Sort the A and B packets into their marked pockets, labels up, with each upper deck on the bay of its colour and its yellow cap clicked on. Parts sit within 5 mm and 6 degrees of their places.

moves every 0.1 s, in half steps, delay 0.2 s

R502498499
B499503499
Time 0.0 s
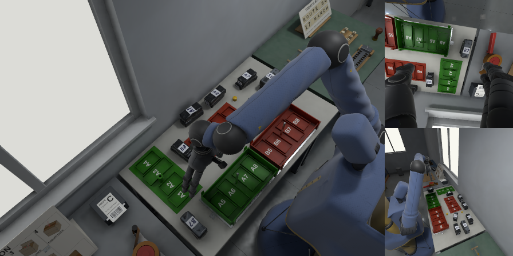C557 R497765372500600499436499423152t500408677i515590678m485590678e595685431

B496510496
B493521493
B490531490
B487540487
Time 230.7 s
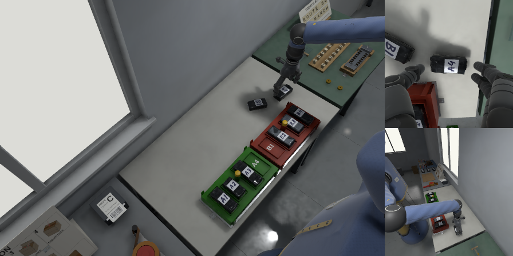C557 R606839523500600500578500563112t500432677i515567678m485567678e689704472

R501530496t500504500i500496500m500496500
R500520497t500511500i500488500m500489500
R500512497t500503500i500498500m500498500
R500506497t500497500i500499500m500499500
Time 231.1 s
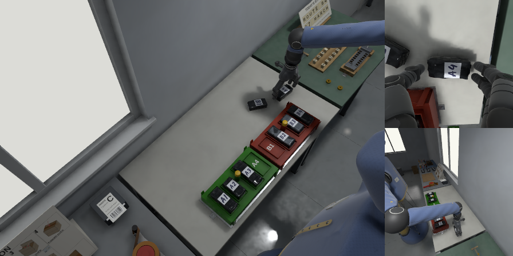C557 R606846523500600500578500562108t500434677i515565678m485565678e688709473

R501504496t500501500i500498500m500498500
Rt500506500i500493500m500494500
Rt500511500i500490500m500491500
R500484497
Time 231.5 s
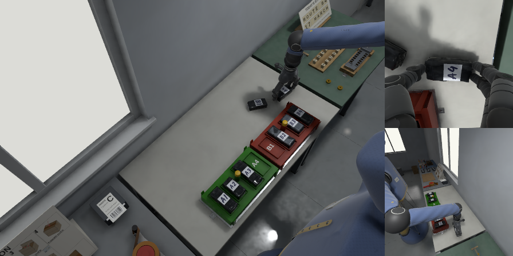C557 R606848523500600500578500562105t500435677i515562678m485562678e688709473

R499466496t500511500i500490500m500491500
R496438490500502500500m500491500
R493414482500506500500
R487406470500512500500
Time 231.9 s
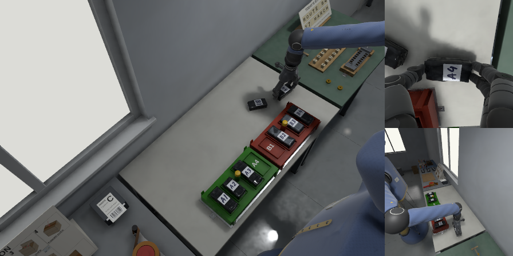C557 R606844523500600500578500562100t500437677i515559678m485560678e690707472

R482410453500516500500e510472493
R473422436499522499500
R464432422497528500500
R457446407497536500500
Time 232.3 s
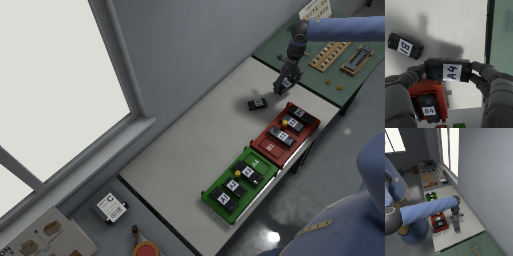C557 R603825515499600501584500554100t500437677i515559678m485560678e695701470

R455460395499540499500e487490504
R450472388499540499500e477492509
R449482384497540500500e476494510
R449488384497542500500e468494513
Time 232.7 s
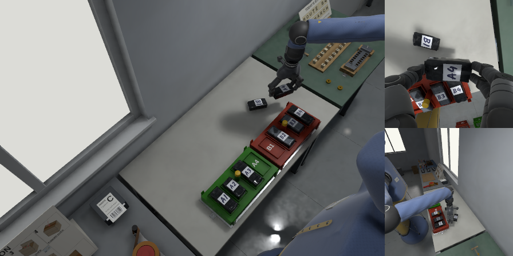C557 R594814495500600501596500529100t500437677i515559678m485560678e693698470

R450490386499542501500e459488513
R450492386499542501500e446472514
R450492386497542500500e436470516
R449490384497542500500e432480517
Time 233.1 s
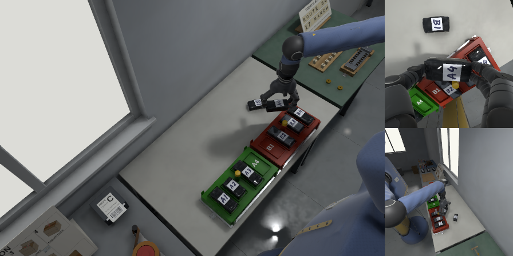C557 R584812473499600501600501502100t500437677i515559678m485560678e687696472

R450492386497542500500e429490517
R450494386497542500500e414494516
R449500384499542501500e408496516
R450510386499542501500e401506514
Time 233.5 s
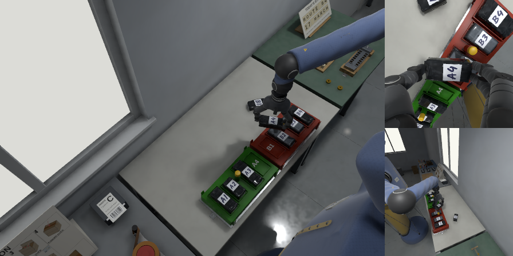C557 R572811446500600501594501466100t500437677i515559678m485560678e665690477

R453520391497540500500e395512512
R459532408497534500500e404522509
R469542427499526501500e419534504
R480550449499518501500e445542504
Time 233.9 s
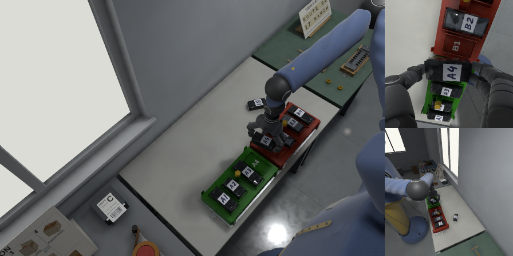C557 R561814423500600501579501439100t500437677i515559678m485560678e640691479

R487556468499510501500e465548504
R494544483499504501500
R497528492
R499510496
